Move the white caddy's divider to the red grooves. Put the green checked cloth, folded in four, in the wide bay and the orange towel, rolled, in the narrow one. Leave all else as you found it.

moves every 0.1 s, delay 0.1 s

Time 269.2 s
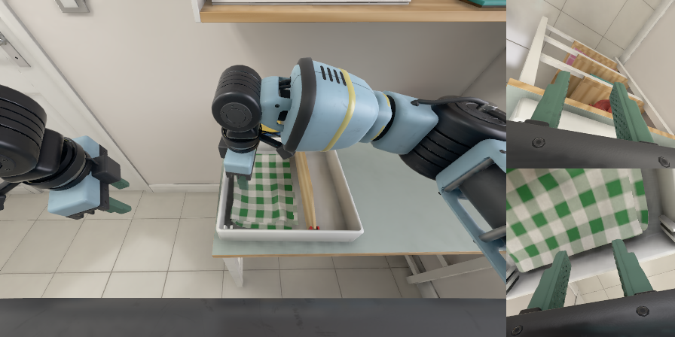C552 R499598312502600507483507402044e573551296 L439589293500598521466480592043e367543255 E500552

B508485495
B509482494
B510479493
B512476492
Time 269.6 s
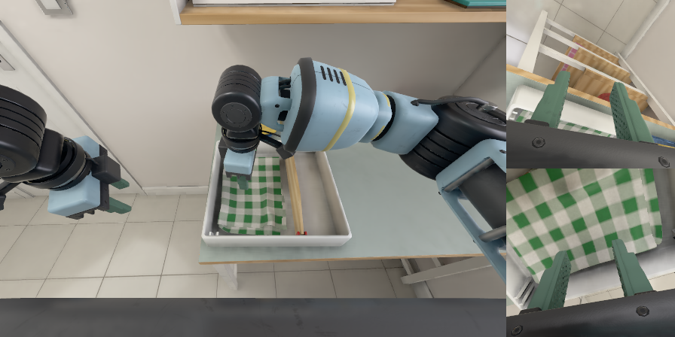C552 R499598312502600507483507402044e574551296 L439589293500598521466480592043e367543255 E500552

B513474492
B514472491
B515470490
B516468490
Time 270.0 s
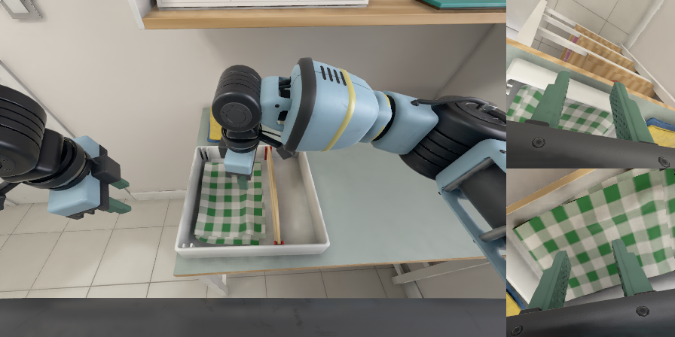C552 R499598312502600507483507402044e572551295 L439589293500598521466480592043e365543254 E500552

B517466489
B518464488
B519463488
B519462488
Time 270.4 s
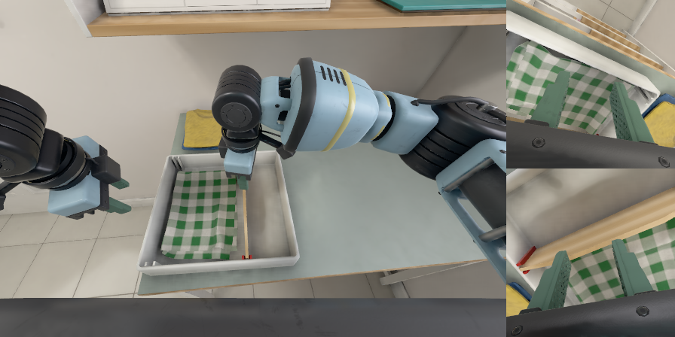C552 R499598312501600507483507402044e571551295 L439589293500598521466480592043e365543253 E500552

B519462488
B519462488
B519461487
B520461487
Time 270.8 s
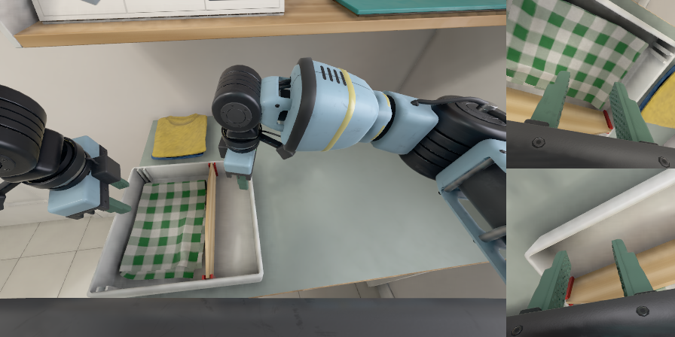C552 R499598312501600507483507402044e571551295 L439589293500598521466480592043e365543253 E500552

B520461487
B519462488
B519462488
B518463488
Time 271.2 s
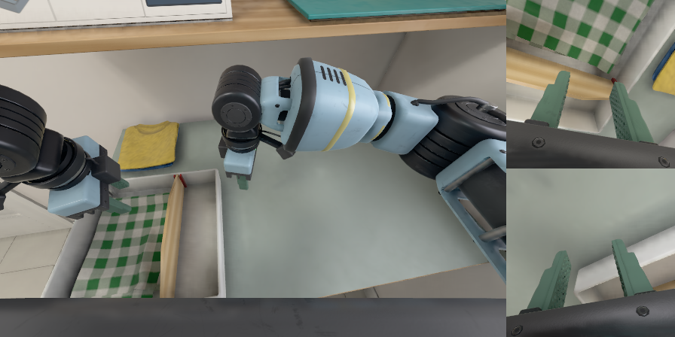C552 R499598312501600507483507402044e574551296 L439589293500598521466480592043e367543255 E500552

B517465488
B517467489
B516468490
L499500500 B515470490
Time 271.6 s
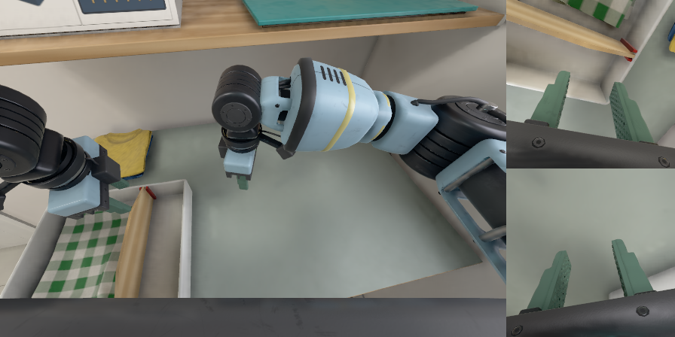C552 R499598312501600507483507402044e571551295 L439589293500598521466480592043e365543254 E500552

B514472491
B513475492
B512477493
B511480493
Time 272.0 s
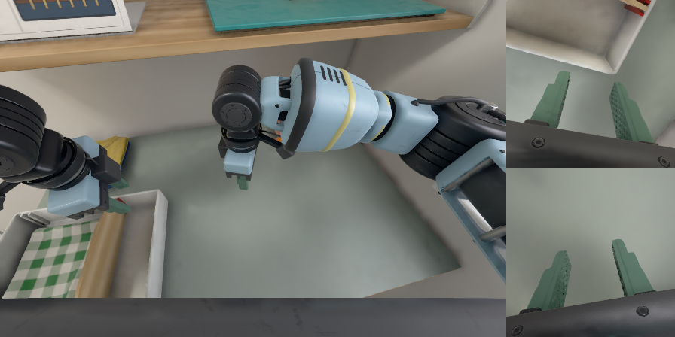C552 R499598312501600507483507402044e572551295 L438589293500598521466480592043e366543254 E500552

B509482494
B507485495
B506488496
B504491497
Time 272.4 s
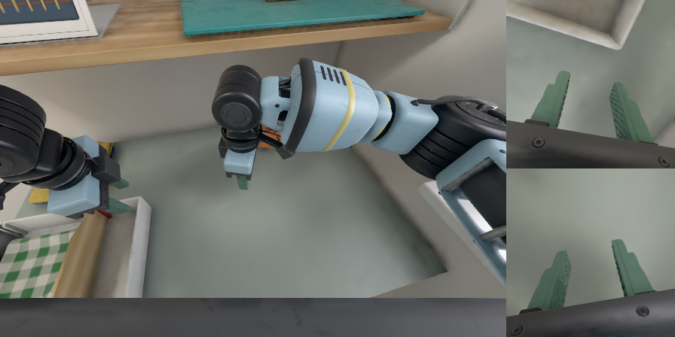C552 R499598312501600507483507402044e573551296 L438589293500598521466480592043e366543254 E500552

B503495498
hold
hold
hold
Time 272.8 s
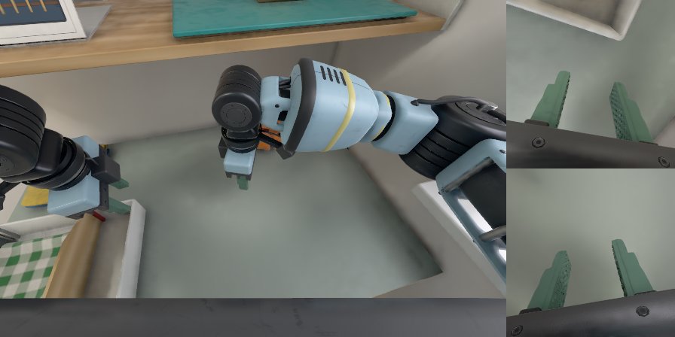C552 R499598311501600507483507402044e574551296 L438589293500598521466480592043e367543255 E500552

hold
hold
hold
hold
R512509518
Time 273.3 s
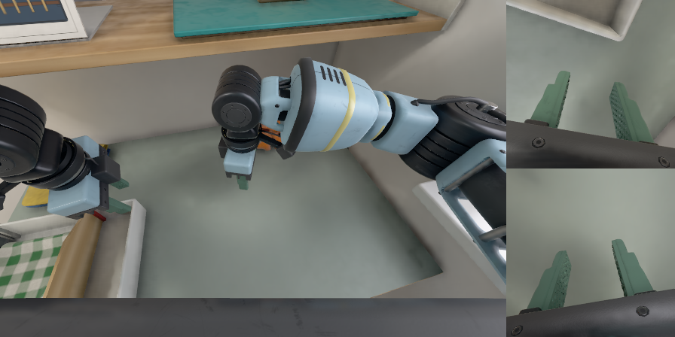C552 R499598312501600507483507402044e574551296 L439589293500598521466480592043e367543255 E500552

R524518536
R530522542
R529521542500501500500
R529519541
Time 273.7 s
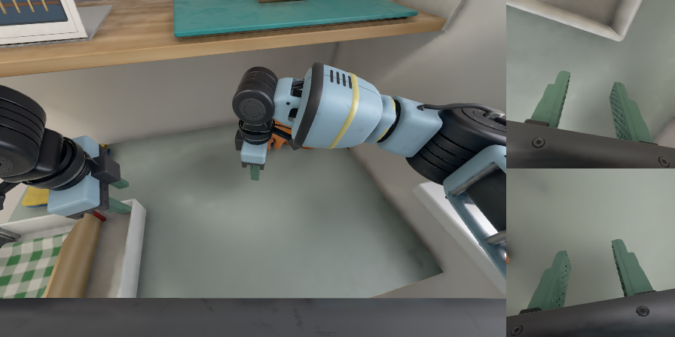C552 R507604324501600507483507402044e579554295 L439589293500598521466480592043e367543255 E500552

R530517540
R533514540e509501498
R535511539e506499499
R537507538e505499499
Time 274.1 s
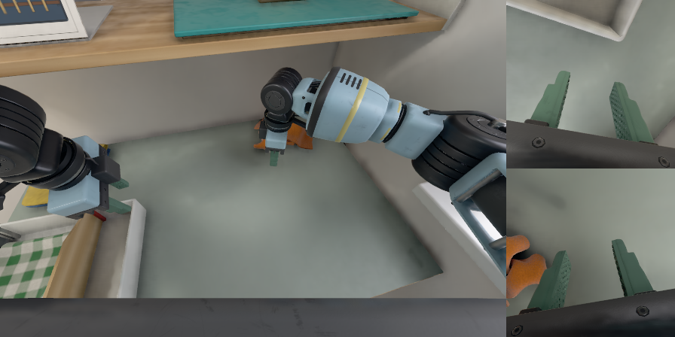C552 R520611342502600506482507402044e583556294 L439589293500598521466480592043e367543255 E500552

R539505537e504499499
R540504536e500499500
R539503536e494498501
R536503533e488497503
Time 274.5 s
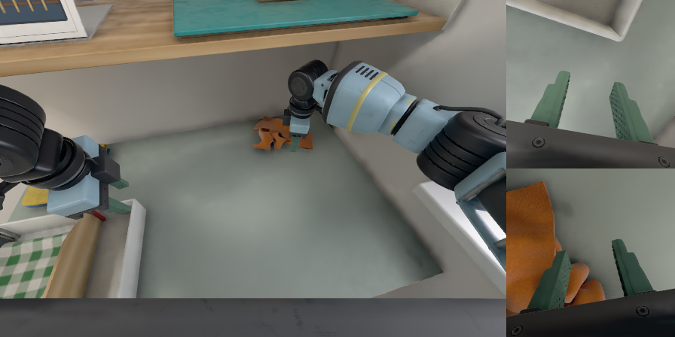C552 R537614358502600507482507402044e584556294 L439589293500598521466480592043e367543255 E500552

R532502531500500500500
R523501523
R510500510
R501499502501500500500
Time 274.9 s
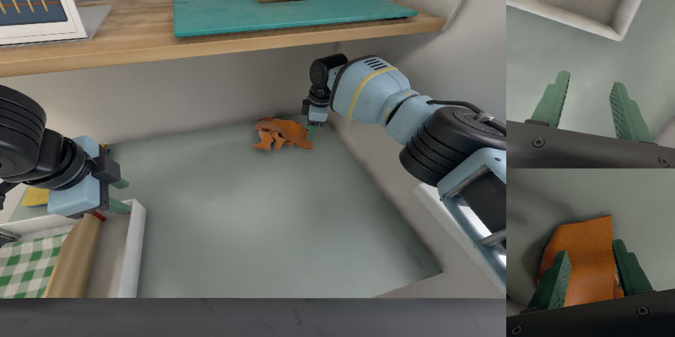C552 R551615371501600506482506402044e576555295 L439589293500598521466480592043e367543255 E500552

hold
hold
R497513500
R495524500500499500500
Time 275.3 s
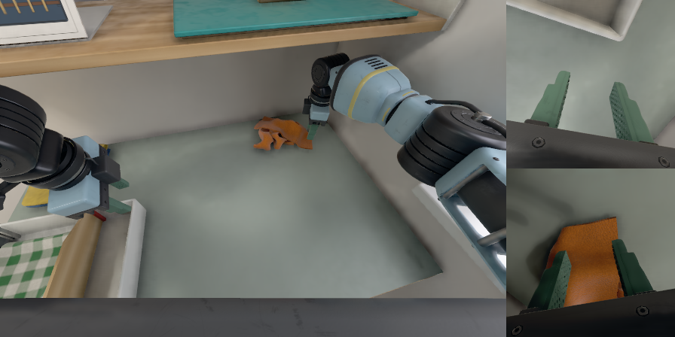C552 R552615372501600507482507402044e576555295 L439589293500598521466480592043e367543255 E500552

R495525500
R498519500
R500511500
hold
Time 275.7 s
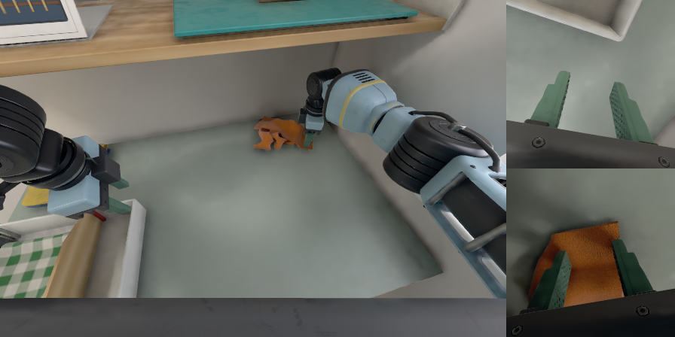C552 R550625372501600507483507402044e571560295 L439589293500598521466480592043e367543255 E500552

hold
R500501500
R500502500
R500504500
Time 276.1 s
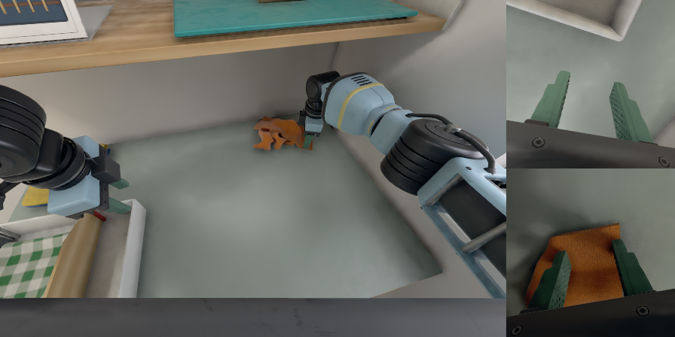C552 R550626372501600507483507402044e571560295 L439589293500598521466480592043e367543255 E500552

R500505500
hold
hold
R500505500500500500492
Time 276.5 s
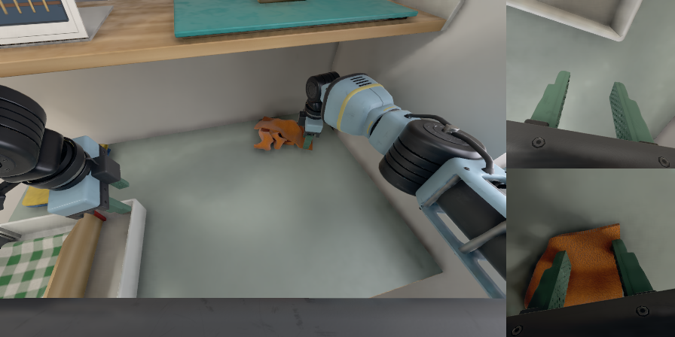C552 R550626372501600507483507402044e570560295 L439589293500598521466480592043e367543255 E500552

hold
R500504499501500499490
hold
R500504500500500500490
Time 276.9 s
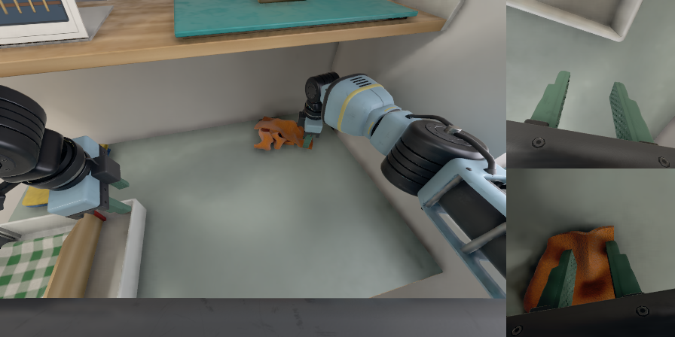C552 R550626372502600507483507402032e571561295 L439589293500598521466480592043e367543255 E500552

R500504499500500500490
R500503499500500500493
hold
R500504499501500500494
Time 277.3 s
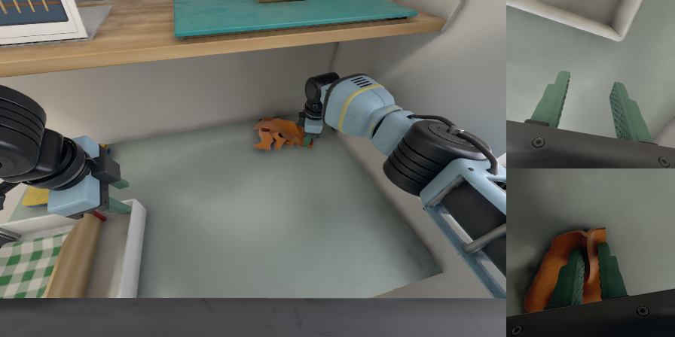C552 R550626371502600507483507402016e572561295 L439589293500598521466480592043e367543255 E500552

hold
R500504499500500500495
R500504498499500500495
hold
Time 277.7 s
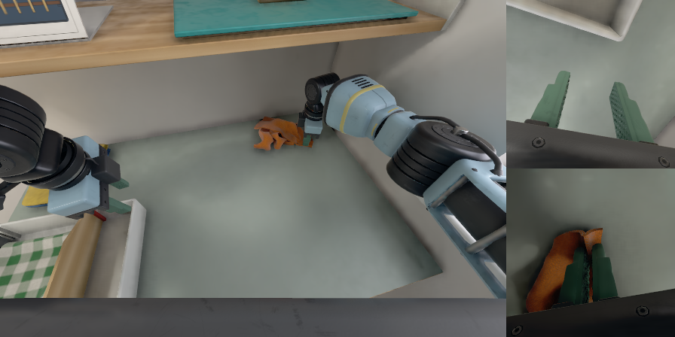C552 R550626371502600507483508402006e574561295 L439589293500598521466480592043e367543255 E500552

R500504498
hold
R500504498500500500490
hold
hold
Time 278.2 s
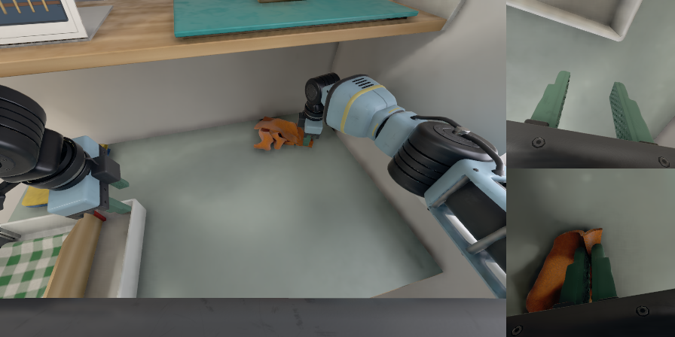C552 R550626371502600508483508402005e575561295 L439589293500598521466480592043e367543255 E500552

R497487496501498500500
R494474493504496500500
R494467492506495500500
R494469492505496499500
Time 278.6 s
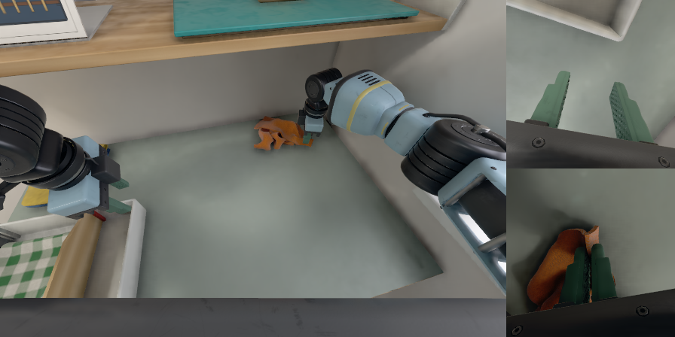C552 R549620369502599511486511402005e581559294 L439589293500598521466480592043e367543255 E500552

R496481496503497500500
R498494499501499500500
hold
hold
